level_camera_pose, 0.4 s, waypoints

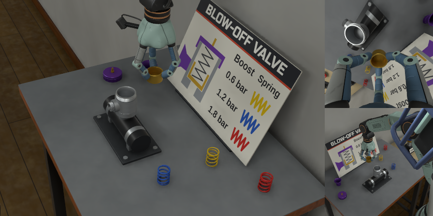R 13 673 965, 0 100 0, 77 0 64, 35, tips 0 -26 145, 22 13 145, -21 12 145. Base. Camera 857, 3 63 77, 100 -5 0
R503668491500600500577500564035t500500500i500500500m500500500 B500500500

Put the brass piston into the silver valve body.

R488667482500600500583500556020t500523489i473483484m526485484 B500501500
